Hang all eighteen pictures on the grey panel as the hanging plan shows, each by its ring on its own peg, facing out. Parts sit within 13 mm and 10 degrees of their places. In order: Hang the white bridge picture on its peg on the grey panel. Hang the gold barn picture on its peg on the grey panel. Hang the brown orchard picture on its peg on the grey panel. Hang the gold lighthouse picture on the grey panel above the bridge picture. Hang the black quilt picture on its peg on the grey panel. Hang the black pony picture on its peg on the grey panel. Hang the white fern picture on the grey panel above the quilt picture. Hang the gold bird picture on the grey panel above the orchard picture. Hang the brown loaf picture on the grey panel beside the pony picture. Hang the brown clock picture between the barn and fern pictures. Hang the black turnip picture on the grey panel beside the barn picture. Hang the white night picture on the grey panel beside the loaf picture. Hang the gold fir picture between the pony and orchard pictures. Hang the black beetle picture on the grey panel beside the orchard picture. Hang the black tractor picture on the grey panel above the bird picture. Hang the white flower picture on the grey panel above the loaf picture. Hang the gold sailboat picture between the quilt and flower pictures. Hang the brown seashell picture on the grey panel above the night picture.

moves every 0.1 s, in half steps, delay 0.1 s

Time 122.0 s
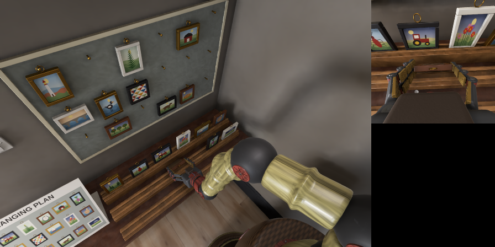C551 R492741368449552568580500559099e544603303

hold
R502488499
R502476499
R504456499
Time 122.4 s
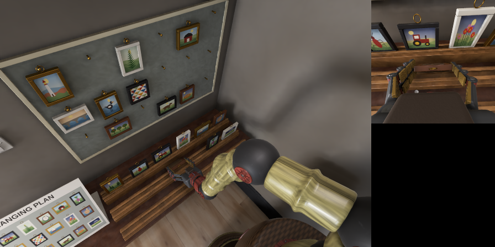C551 R492740368449553568580500559099e545603302

R505442496498500499500
R503444495488498495500
R501456496479494492500
R501468496471494488500
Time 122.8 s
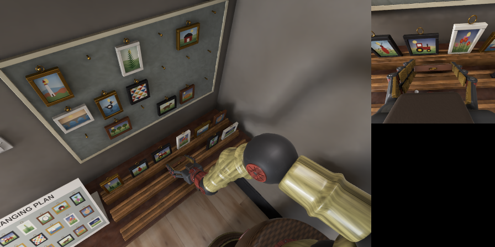C551 R492729367450558565580502560099e548593298

R501472496470496484500
R498472494469500480500
R498472492468502478500
R493472490470500478500
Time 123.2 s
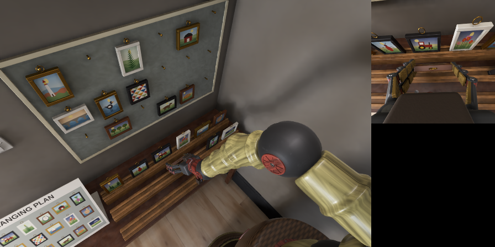C551 R492724366457576549579505561099e552580297

R488476487473500479500
R483484484474502476500
R481492485477502473500
R482496489485502477500
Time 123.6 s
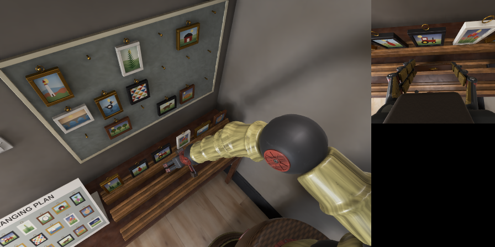C551 R488721363471590533580504560099e551574296

R484502488492500488500
R491502490
R499498496498498501500
R502494499
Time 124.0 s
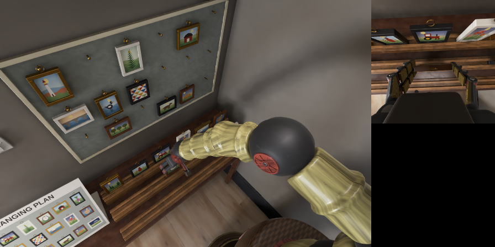C551 R485722361479594528580500560099e547576295

hold
hold
hold
R502498499
R502502499499500498500
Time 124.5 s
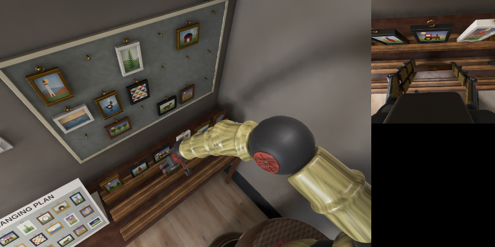C551 R485721361479594527580500560099e547575296

R502506499497500497500
R502508499
R504508499
R504508499
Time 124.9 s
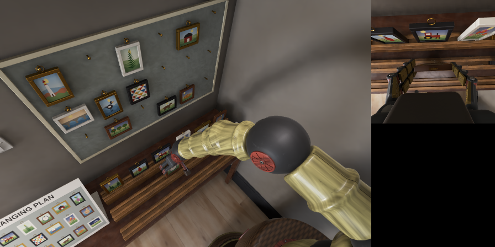C551 R485723361481595526580500560099e546577297

R504506499
R502506499
R502506499
R504506499
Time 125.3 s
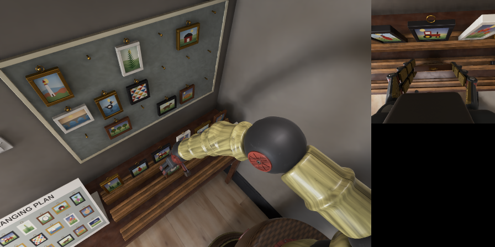C551 R485725361481595526580500560099e545578298

R504496499
hold
hold
hold
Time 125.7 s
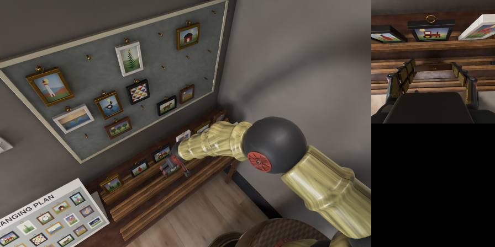C551 R485725361481595526580500560099e545578298

hold
hold
R502498499
R502500499
R502502499
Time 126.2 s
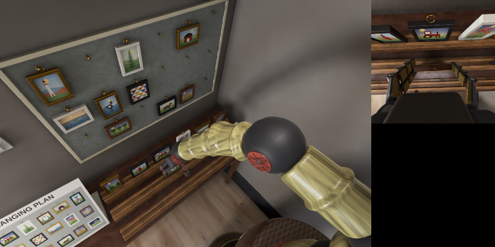C551 R485725362481595526580500560099e545578298

hold
R504502499
hold
R502502499
R504502499
hold
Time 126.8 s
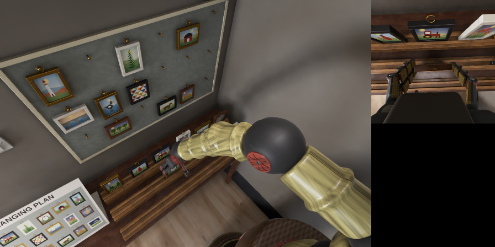C551 R485725362481595526580499560099e545578298

R503502497
R501502498
hold
R500502500
